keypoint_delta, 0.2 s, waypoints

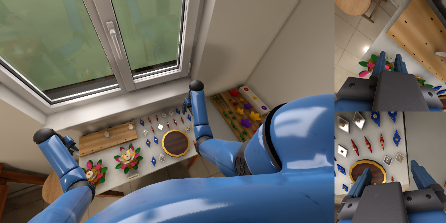R 160 741 507, 0 100 0, 94 0 33, 94. L -557 777 235, -2 100 0, 64 1 76, 24. Base. Camera 1705, 0 83 56, 100 0 0

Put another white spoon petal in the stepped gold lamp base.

R500500500 L512501476486499504512500499
